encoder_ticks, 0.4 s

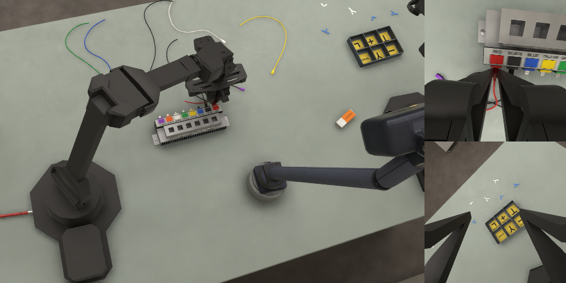R joints -2 -47 140 3 48 -150, 310 -473 999, 63 1 -78, -43 -83 -36, 66. L joints 63 22 96 6 63 65, 240 82 842, -9 -2 -100, -9 100 -2, 7. Camera -281 384 2057, 31 -21 -93, -25 -96 13
2020,1518,3644,2081,2590,341,66,2761,2296,3141,2114,2770,2790,7

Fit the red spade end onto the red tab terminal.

2020,1518,3644,2081,2590,341,66,2761,2295,3142,2115,2769,2759,2
